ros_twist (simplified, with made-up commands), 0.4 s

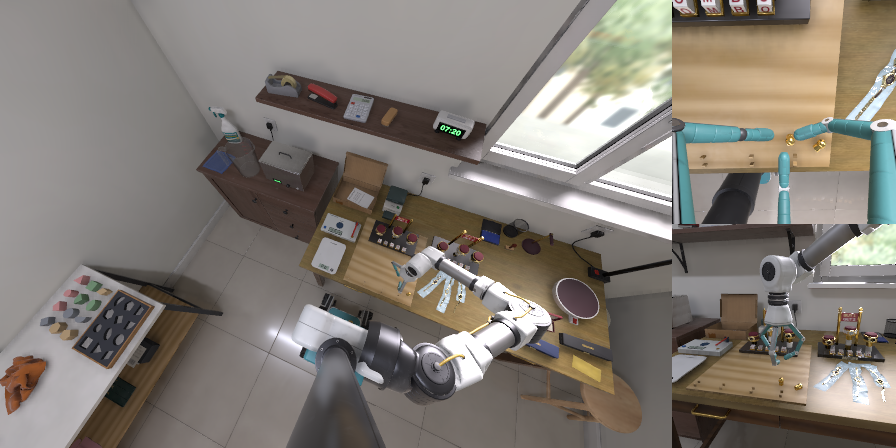R 379 -204 59, 0 0 -100, -51 -86 0, 30, tips 0 -21 168, 18 11 168, -19 11 168. Base. Camera 32 14 1260, 39 17 -91, 38 -92 -1

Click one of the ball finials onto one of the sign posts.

twist: {linear: {x: -0.038, y: -0.012, z: -0.060}, angular: {x: 0.00, y: 0.00, z: 0.00}}
gripper: {position: 0.030}
thumb: {thumb_x: 0.000, thumb_y: 0.000, thumb_z: 0.000}
index: {index_x: 0.000, index_y: 0.000, index_z: 0.000}
middle: {middle_x: 0.000, middle_y: 0.000, middle_z: 0.000}
cmd_vel: {linear: {x: 0.000, y: 0.000}, angular: {z: 0.000}}
